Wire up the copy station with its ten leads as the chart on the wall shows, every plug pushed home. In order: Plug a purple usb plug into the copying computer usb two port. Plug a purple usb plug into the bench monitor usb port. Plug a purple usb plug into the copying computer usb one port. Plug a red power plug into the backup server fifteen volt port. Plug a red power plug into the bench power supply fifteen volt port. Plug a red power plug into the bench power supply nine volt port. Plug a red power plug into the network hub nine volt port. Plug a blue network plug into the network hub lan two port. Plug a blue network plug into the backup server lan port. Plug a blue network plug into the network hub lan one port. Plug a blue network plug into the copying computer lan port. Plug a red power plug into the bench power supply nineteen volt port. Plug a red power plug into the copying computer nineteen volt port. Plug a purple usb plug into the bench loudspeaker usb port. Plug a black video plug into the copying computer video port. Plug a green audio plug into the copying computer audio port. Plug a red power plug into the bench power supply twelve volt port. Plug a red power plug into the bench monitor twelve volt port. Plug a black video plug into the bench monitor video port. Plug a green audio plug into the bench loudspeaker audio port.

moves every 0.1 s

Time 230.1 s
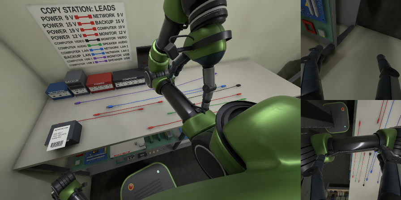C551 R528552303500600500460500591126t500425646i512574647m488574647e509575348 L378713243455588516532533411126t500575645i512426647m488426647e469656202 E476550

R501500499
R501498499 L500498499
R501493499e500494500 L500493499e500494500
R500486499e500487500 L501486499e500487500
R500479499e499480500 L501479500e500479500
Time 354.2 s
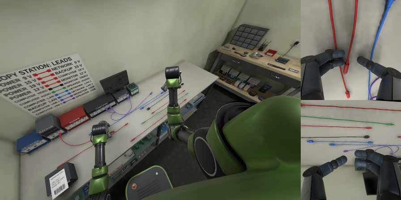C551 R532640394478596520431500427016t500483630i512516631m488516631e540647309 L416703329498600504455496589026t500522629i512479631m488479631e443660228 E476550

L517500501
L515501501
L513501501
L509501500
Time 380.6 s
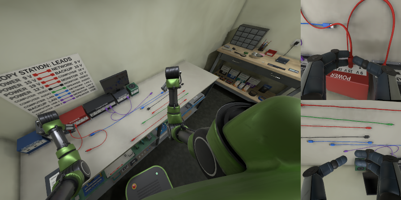C551 R533640394478596520431500427016t500483630i512516631m488516631e541647309 L352685323517596522416526452005t500512628i512489630m488489631e413646255 E476550

L477537512499490497500
L483530515
L488520514
L494510509
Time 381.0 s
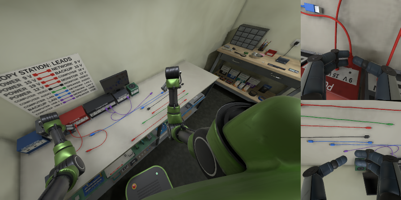C551 R533640393478596520431500427016t500483630i512516631m488516631e541647308 L346695327518596523422528444005t500512628i512489630m488489631e408641259 E476550

L498504504
hold
hold
hold
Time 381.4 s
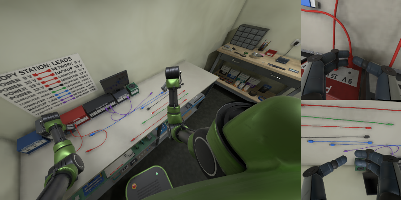C551 R533640393478596520431500427016t500483630i512516631m488516631e541647309 L345697328518596523422528444005t500512628i512489630m488489631e407640261 E476550

hold
hold
hold
hold
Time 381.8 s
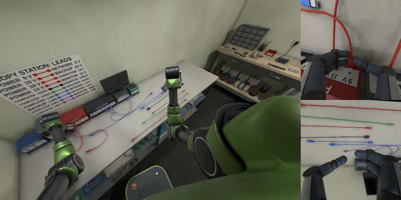C551 R533640393478596520431500427016t500483630i512516631m488516631e541647309 L345697328518596523422528444005t500512628i512489630m488489631e407640260 E476550

L499498502500502500500
L497498504499504499500
L496497506
L496498505
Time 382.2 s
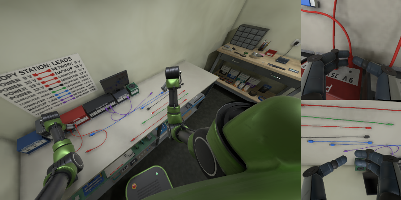C551 R533640393478596520431500427016t500483630i512516631m488516631e541647309 L344696329519596521420528446005t500512628i512489630m488489631e406638262 E476550

L497498505
L497499503
L497499503
L497499503
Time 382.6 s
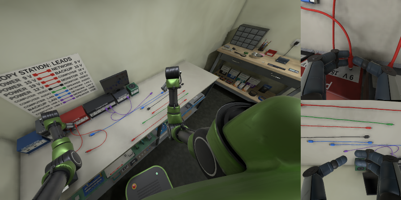C551 R533640393478596520431500427016t500483630i512516631m488516631e541647309 L343696331519596521420528447005t500512628i512489630m488489631e404637264 E476550

L497499503
L497499504
hold
hold
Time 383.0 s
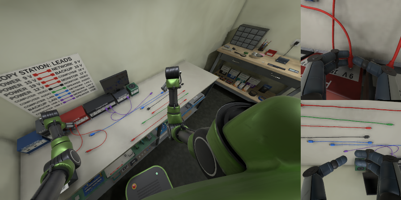C551 R533640394478596520431500427016t500483630i512516631m488516631e540647309 L342696332519596521420528447005t500512628i512489630m488489631e403635265 E476550

hold
hold
L498498502503501503500t500489494i500509495m500510495
L498498501505501504500
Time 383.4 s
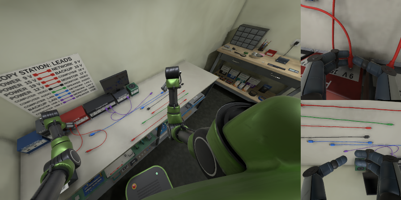C551 R533640394478596520431500427016t500483630i512516631m488516631e540647309 L342696332519596522420528447005t500511627i512489630m488489631e403636265 E476550

L498498502505501504500
L497498504m500510494
L496498505
L495498507
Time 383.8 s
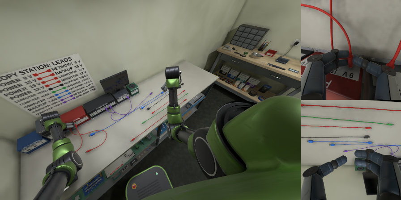C551 R533640394478596520431500427016t500483630i512516631m488516631e540647309 L342697333516595525419527449005t500511627i512489630m488489631e405638263 E476550

L494497507
L493497508
L493497509
L494498508
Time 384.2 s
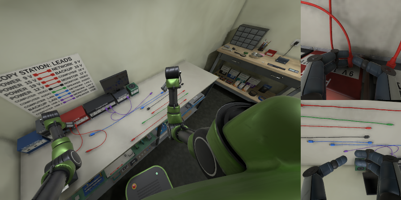C551 R532640394478595520431500427016t500483630i512516631m488516631e540647309 L341697334516595525419527449005t500511627i512489630m488489631e403636264 E476550

L494497507
L495497507
L497497504
L499497501
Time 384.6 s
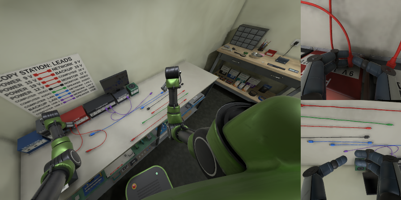C551 R532640394478595520431500427016t500483630i512516631m488516631e540647310 L340697334516595525419527449005t500511627i512489630m488489631e403636265 E476550

L500498500
hold
hold
hold
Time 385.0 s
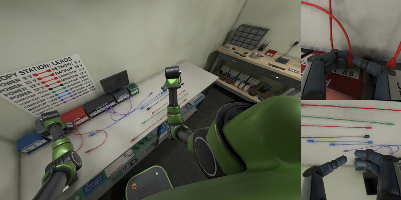C551 R532640394478596520431500427016t500483630i512516631m488516631e541647309 L341696333516595526419527449005t500511627i512489630m488489631e404637263 E476550

hold
hold
L500499499
hold
hold
